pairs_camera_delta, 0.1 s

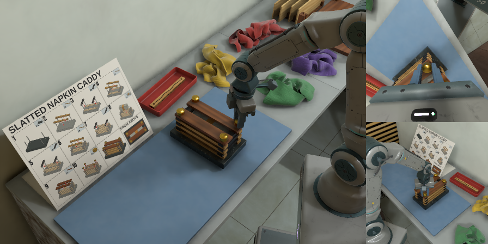R 179 -4 1303, 0 68 73, 23 71 -66, 24. Base. Camera 1091, 0 -68 -73

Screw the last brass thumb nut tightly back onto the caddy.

position x=+0 y=+1 z=+1 rotation rx=+0.0 ry=-1.4 rz=-1.5 grip=+11 | base forward=+0 left=+0 turn_left=+0.0
